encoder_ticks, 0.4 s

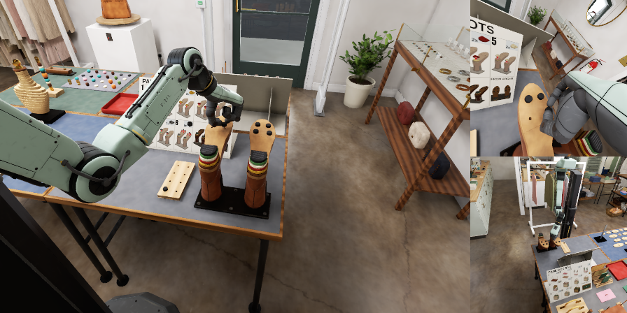R joints -82 22 93 -17 -83 25, 213 610 244, 0 -3 -100, 60 80 -3, 4, tips 22 38 129, 24 69 131, 8 53 76, -13 51 68. Torso joints 800. Base. Camera 500 -42 714, -27 71 -65, 93 36 1
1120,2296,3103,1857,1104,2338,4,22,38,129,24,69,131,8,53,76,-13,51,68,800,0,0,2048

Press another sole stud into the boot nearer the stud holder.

1124,2295,3092,1859,1115,2338,0,23,45,125,25,61,127,9,53,77,-13,51,68,800,0,0,2048
